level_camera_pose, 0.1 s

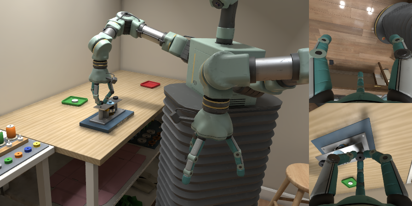R -209 435 1147, 0 100 0, -95 0 -31, 18, tips 0 -18 146, 16 7 146, -14 8 146. L 153 379 595, 0 100 0, -29 0 96, 142, tips 0 82 147, 71 -41 147, -71 -41 147. Base. Camera 555, 2 35 94, 100 -6 0
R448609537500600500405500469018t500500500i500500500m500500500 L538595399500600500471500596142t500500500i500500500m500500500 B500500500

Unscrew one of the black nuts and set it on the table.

R444608539500600500402500478004t500512494i486490491m511491493
